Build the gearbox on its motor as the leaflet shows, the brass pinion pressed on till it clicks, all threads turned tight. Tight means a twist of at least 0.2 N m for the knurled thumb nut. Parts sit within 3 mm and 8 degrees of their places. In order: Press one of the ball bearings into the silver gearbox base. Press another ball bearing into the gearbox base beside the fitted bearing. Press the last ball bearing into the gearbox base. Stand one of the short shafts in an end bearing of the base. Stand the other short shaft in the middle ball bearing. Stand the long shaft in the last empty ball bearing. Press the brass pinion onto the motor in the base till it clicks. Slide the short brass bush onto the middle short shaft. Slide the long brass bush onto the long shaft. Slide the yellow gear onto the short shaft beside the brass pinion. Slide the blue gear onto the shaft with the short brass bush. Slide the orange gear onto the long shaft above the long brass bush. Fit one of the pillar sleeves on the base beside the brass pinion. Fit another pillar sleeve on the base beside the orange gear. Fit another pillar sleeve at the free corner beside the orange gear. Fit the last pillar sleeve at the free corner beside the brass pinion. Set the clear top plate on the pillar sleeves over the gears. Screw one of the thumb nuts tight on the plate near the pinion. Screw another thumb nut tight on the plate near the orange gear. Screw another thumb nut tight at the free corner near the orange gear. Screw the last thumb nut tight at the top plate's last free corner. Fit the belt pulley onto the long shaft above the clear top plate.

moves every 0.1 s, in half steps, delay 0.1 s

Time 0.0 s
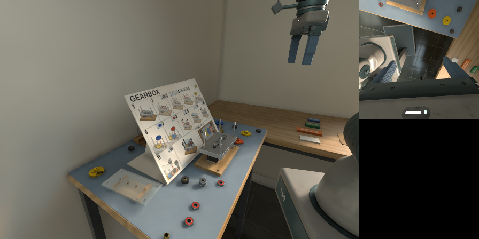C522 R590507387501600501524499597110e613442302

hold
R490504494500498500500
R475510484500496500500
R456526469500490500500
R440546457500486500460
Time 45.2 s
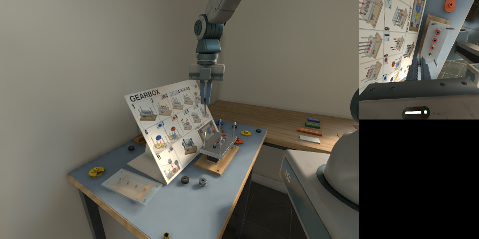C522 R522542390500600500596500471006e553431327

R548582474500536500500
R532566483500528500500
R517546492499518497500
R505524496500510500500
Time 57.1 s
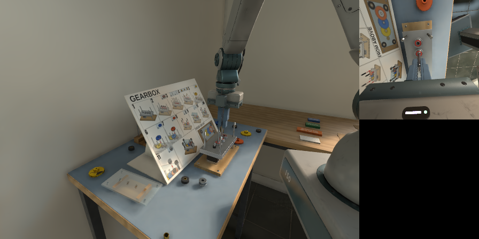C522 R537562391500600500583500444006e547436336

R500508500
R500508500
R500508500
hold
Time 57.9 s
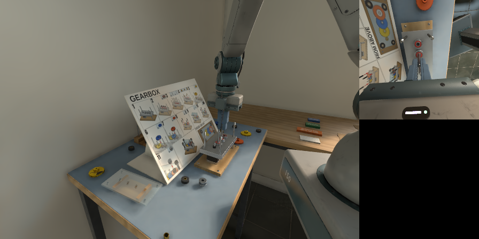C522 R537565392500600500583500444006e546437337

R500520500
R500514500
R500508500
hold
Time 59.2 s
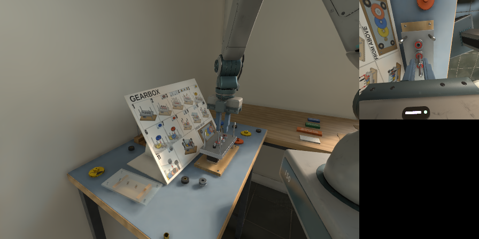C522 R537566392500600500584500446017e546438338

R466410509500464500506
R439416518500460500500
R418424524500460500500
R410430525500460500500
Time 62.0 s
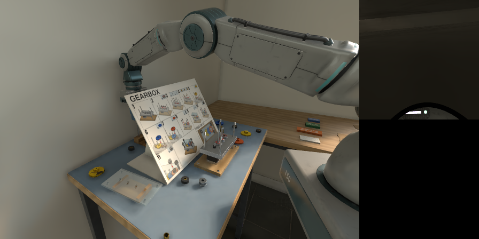C522 R450565419500600500556500583023e514487362

hold
hold
hold
R500514500
R500530500
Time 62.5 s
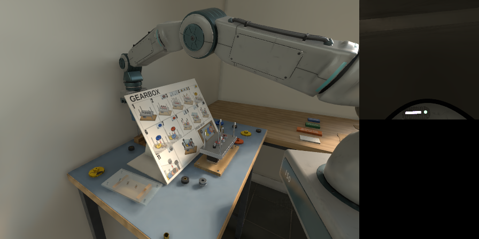C522 R450565419500600500556500583023e514487362

R500540500
R500538500
R500528500
R500520500
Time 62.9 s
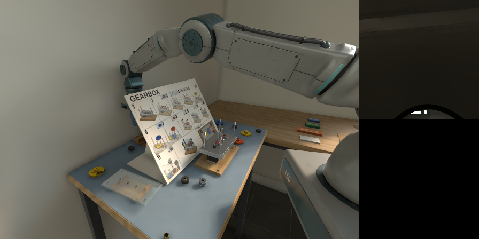C522 R450572419500600500556500583023e513490362

R500510500
hold
hold
hold
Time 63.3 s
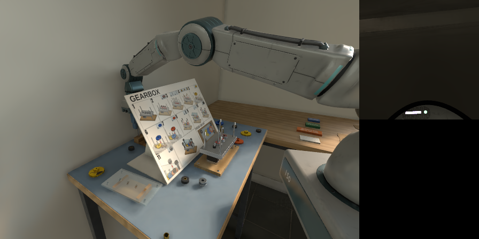C522 R450575419500600500556500583023e513492362

R500500500500500500477
hold
hold
hold
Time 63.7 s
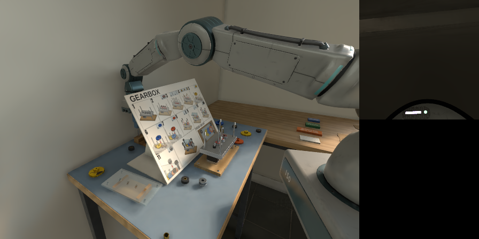C522 R450574419500600500556500583006e513492362

R500488500
R500468500
R500448500
R500434500
R503420499e508466488
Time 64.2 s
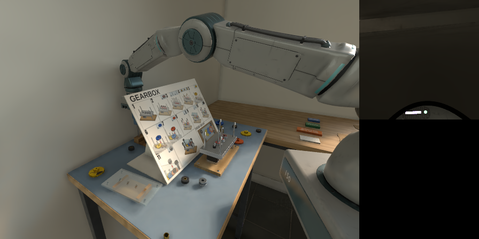C522 R450569419500600500556500583006e513489362

R508404498e511458486
R518394495
R530392493
R540392493500502500500
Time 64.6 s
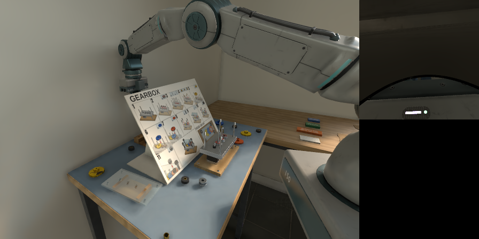C522 R452551419500600500556500583006e516480359

R549394491500508500500
R552394489500518500500
R555396488498530499500
R557400489498538499500
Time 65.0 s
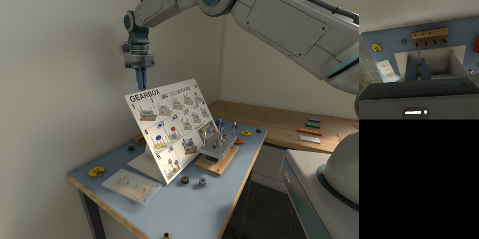C522 R461529417499600500561500579006e523464355

R560404488498542499500
R568408487501542498500
R578416486501540498500
R591442485500540500500
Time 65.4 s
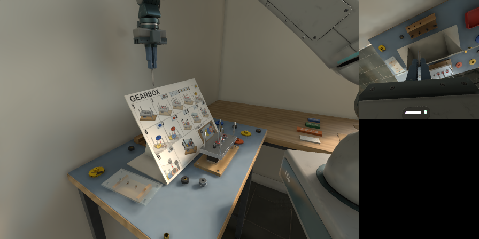C522 R473509415500600500581500559006e532452349

R601480484498542499500
R603518480498542499500
R598548477498542499500
R593566477501542498500
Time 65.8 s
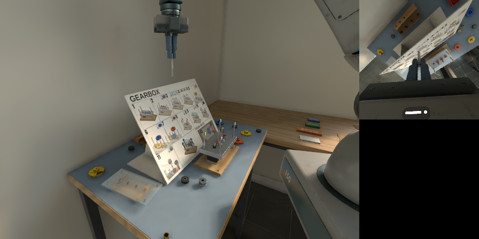C522 R493503412500600500594500533006e544439340

R588574478501540498500
R582576476500540500500
R580578475500542500500
R580580475500542500500e515490484
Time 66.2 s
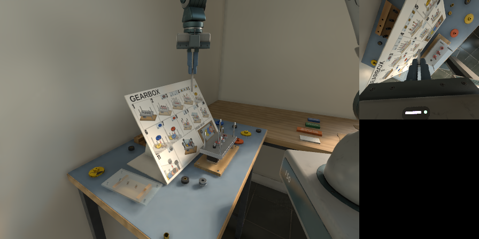C522 R511518407500600500600500505006e553433333

R579582477498542499500e508494491
R576582478498542499500
R576584478501542498500
R573584478501540498500
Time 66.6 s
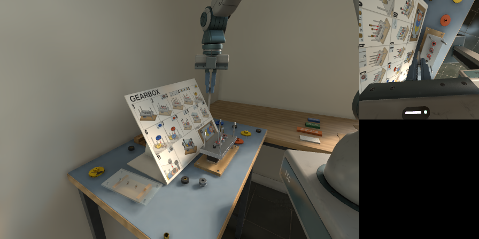C522 R527535402500600500597500475006e555432332

R566584478500538500500
R549574486500532500500
R525556495500524500500
R506536499500514500500
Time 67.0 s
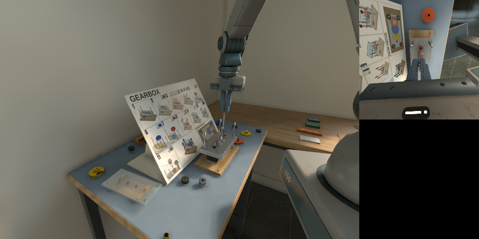C522 R541552398500600500587500450006e554433335

R498520499500506500500
R500508500500502500500
hold
R500500500
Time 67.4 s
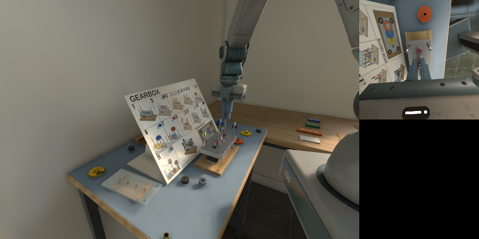C522 R541557398500600500583500445006e551435337

hold
hold
R500502500
R500506500
R500510500
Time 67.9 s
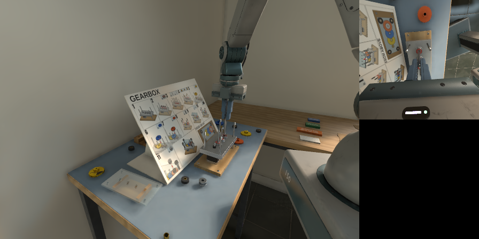C522 R541557398500600500583500445006e551435338

R500508500
R500508500
R500506500
R500504500
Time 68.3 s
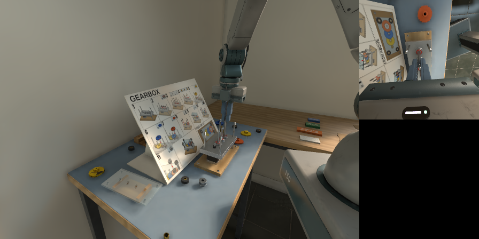C522 R541559398500600500583500445006e550436339

hold
hold
R500510500
R500518500
R500520500
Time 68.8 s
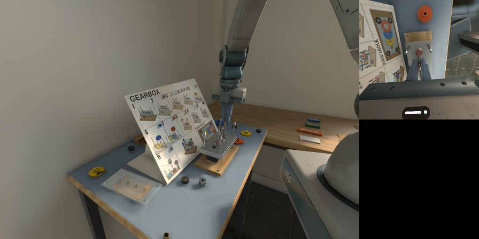C522 R541561398500600500583500445006e550436339

R500514500
R500508500
hold
hold
R500502500500500500511
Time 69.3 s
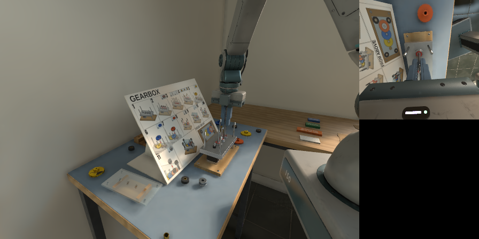C522 R541563398500600500583500445006e548438341

hold
hold
hold
R500486500
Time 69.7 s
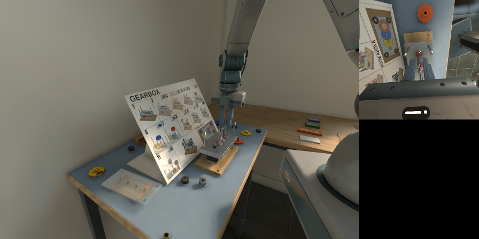C522 R541563398500600500583500445017e548438341

R501466503500502500500
R503450521500504500517
R510444551500506500500
R516464582500508500500
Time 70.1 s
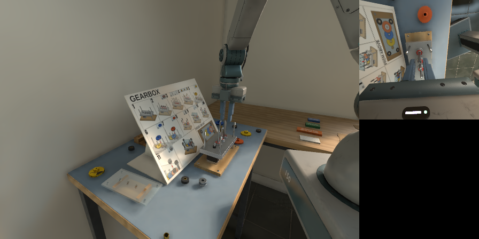C522 R542558399500600500583500444023e550436339

R521500601500510500500
R522534607500510500500
R519552607500508500500
R519564600500508500500
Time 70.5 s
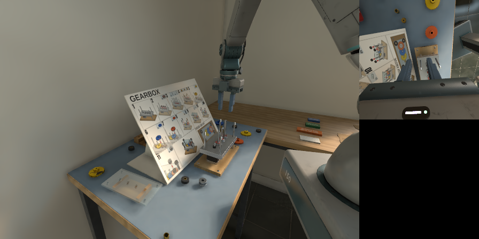C522 R545556418500600500579500438034e548442350

R518576590500510500500
R515586576503510499500
R512594560503508499500
R508586539502506501500
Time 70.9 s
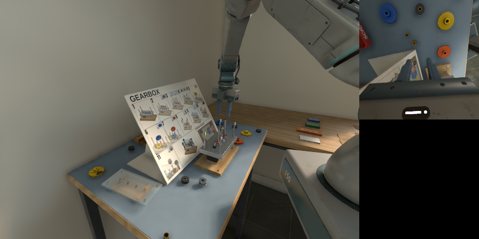C522 R549571437500600499575499434034e544457368

R504566519502504501500
R501540506
R498520499500502500500
R500508500500502500500
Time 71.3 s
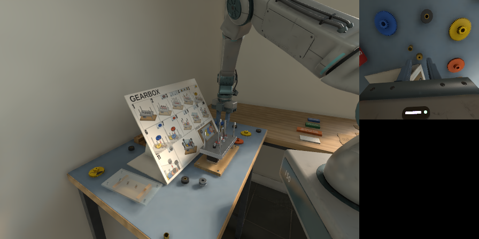C522 R550585442500600500573500431034e543467377

hold
hold
hold
hold
R500510500
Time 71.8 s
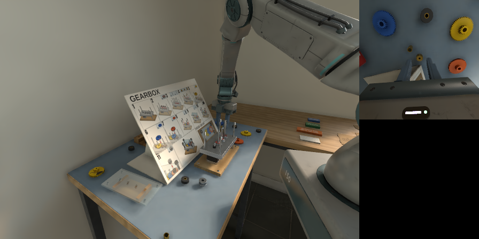C522 R550586442500600500572500431034e543468377

R503520499
R503528499
R501526498
R498520499
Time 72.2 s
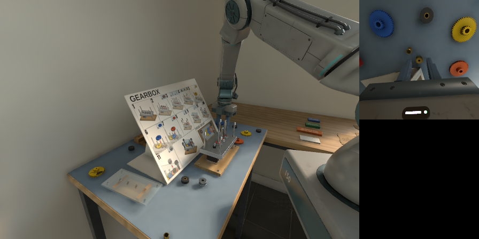C522 R550589442500600500572500431034e543470379

R500512500
R500506500
hold
hold
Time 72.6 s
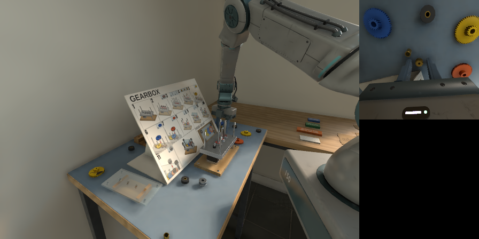C522 R550592442500600500572500431034e543472380

R500500500500500500466
hold
hold
hold
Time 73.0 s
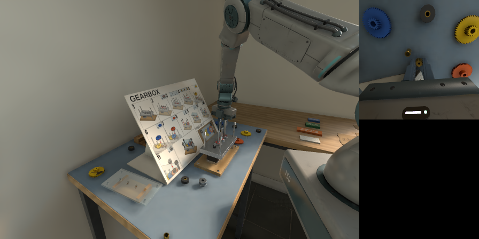C522 R550592442500600500572500431014e543472380

R500496500
R500478500
R499456497500498500500
R498426489500496500500
R492406478500494500500
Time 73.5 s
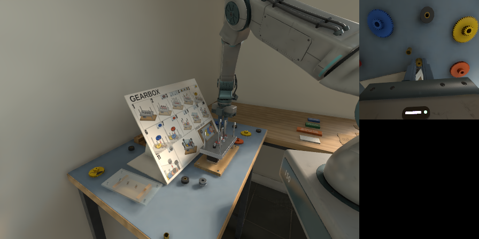C522 R550588442500600500572500431014e543469378

R486398463500494500500
R481404448500494500500
R475416432498494499500
R472430418498494499500
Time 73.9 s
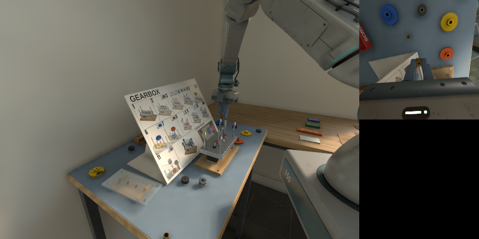C522 R548569435500600501575501434014e545455366

R468446406498494499500
R465458399500494500500e505446411
R463464398500494500500
R463470395498494499500
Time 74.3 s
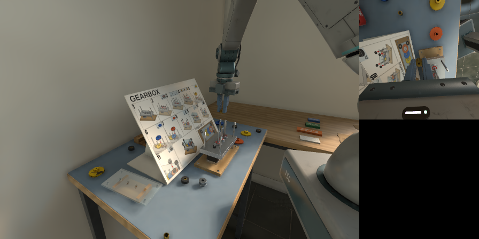C522 R541557417500600501578500437014e546442349

R462476392498496499500
R464484394498494499500
R463504395500494500500
R464528404500494500500
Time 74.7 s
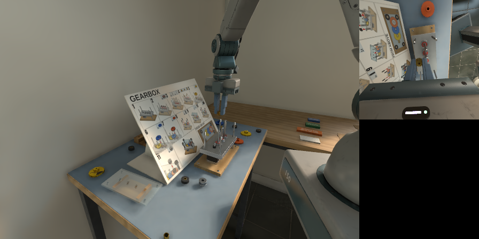C522 R534551395500600500580500440014e550434332

R472558425
R482576450498496499500
R493572477498496499500
R498550492
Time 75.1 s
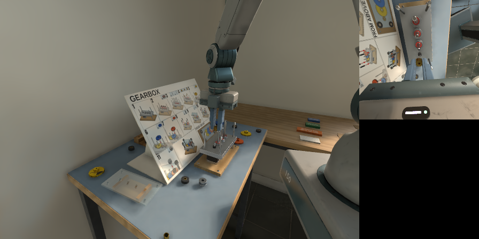C522 R528562379501600500582500443014e547434328

R501526498
R500512500501500503500
hold
hold
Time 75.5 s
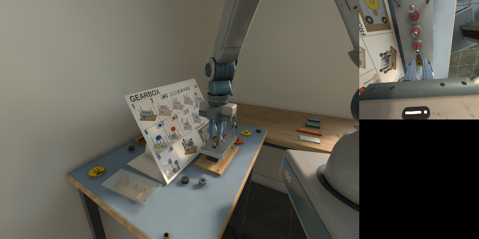C522 R528569378500600500583500444014e543437331

hold
R500504500
R499510502
R499512502
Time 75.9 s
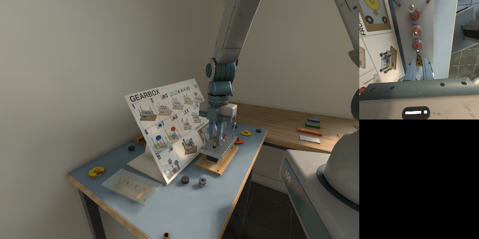C522 R528569378500600500583500444014e543437332

R499508502
R498506499
R498508499
hold
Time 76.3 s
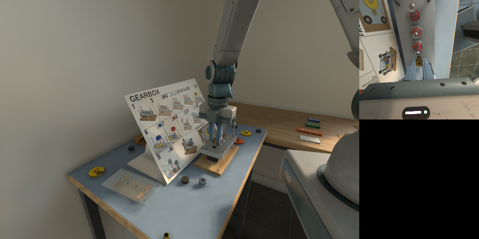C522 R528571378500600500583500444014e542438333

hold
R500506500
R500504500
hold
R499504502
R497504501
hold
R497504498
R499504497
hold
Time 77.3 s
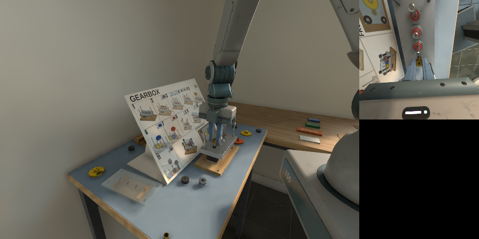C522 R528571378500600500583500444014e542438333

hold
R502500501
hold
hold
R501500503
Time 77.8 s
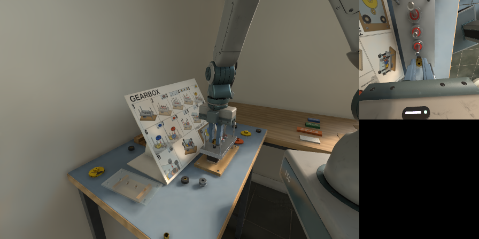C522 R528571378500600500583500444014e542438333

R501502503
R500504500
hold
hold
hold
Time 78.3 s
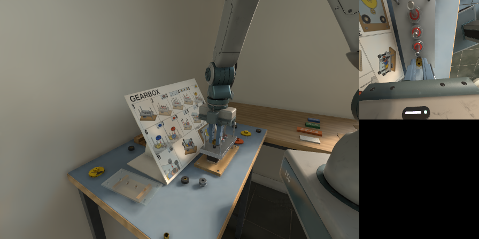C522 R528572378500600500583500444014e542438334

R500508500
R500514500
hold
hold
hold
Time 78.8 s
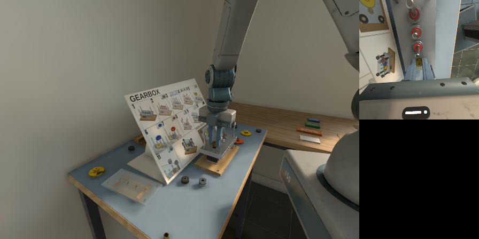C522 R528574378500600500583500444014e541439335

R500500500500500500510
hold
hold
hold
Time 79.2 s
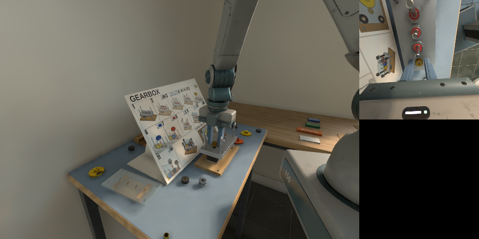C522 R528574378500600500583500444024e541439335

R500498500
R500486500
R500474500
R500478500
R500490500500500500484
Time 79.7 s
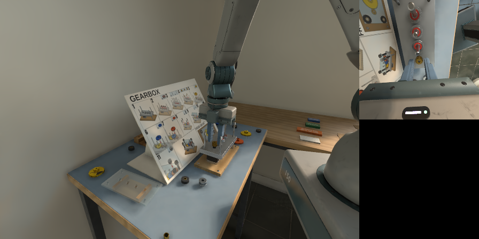C522 R528570378500600500583500444024e542438333

R499500502
hold
R502506501
R500508500
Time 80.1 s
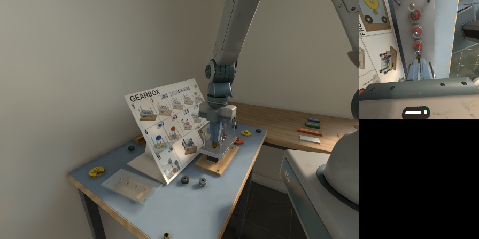C522 R528570378500600500583500444005e543438332

R500512500
R500512500
R500512500
R500516500
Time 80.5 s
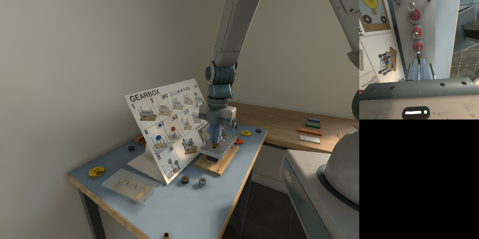C522 R528571378499600500583501444005e542438333

R500520500
R500524500
hold
hold
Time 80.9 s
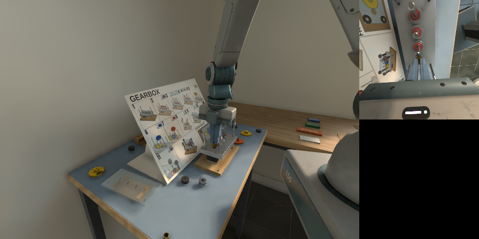C522 R528571378499600500583501444005e542438334

R500512500
R500500500
R500482500
R501458498500500500500
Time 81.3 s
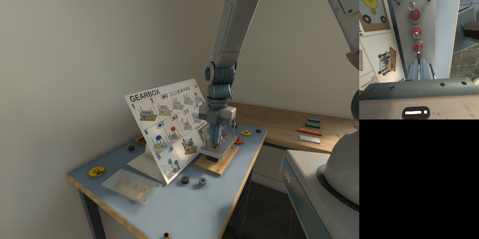C522 R527571378500600500583500444005e542438333

R497428493
R494410487500500500525
R485406471
R475414453
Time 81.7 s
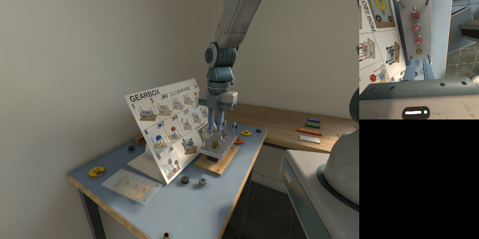C522 R527556376500600500583500444029e550432325

R462448430
R452486415
R448522410
R451542414
